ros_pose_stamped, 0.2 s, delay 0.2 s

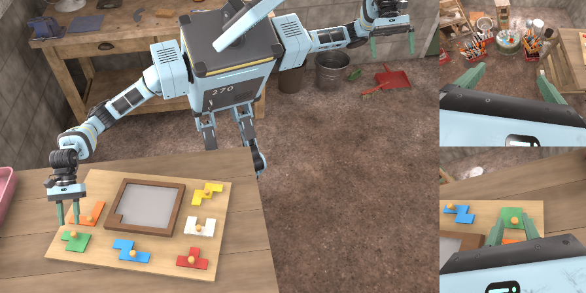R 477 -716 88, 75 -18 -64, -21 -98 2, 38. L 386 496 369, 75 -23 -62, -39 -91 -13, 110. Base. Camera 1222 -361 1078, -66 16 -74, 31 95 -6
right_pose: {position: {x: 0.4765, y: -0.7158, z: 0.0880}, orientation: {x: 0.901, y: -0.094, z: 0.420, w: 0.053}}
right_gripper: {position: 0.0384}
left_pose: {position: {x: 0.3861, y: 0.4959, z: 0.3692}, orientation: {x: 0.877, y: -0.207, z: 0.433, w: 0.028}}
left_gripper: {position: 0.1100}
base: {forward: 0.0000, left: 0.0000, turn_left: 0.000}

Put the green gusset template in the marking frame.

right_pose: {position: {x: 0.4772, y: -0.7159, z: 0.0845}, orientation: {x: 0.901, y: -0.095, z: 0.421, w: 0.050}}
left_pose: {position: {x: 0.3859, y: 0.4958, z: 0.3700}, orientation: {x: 0.877, y: -0.207, z: 0.434, w: 0.028}}
base: {forward: -0.0001, left: -0.0002, turn_left: 0.000}
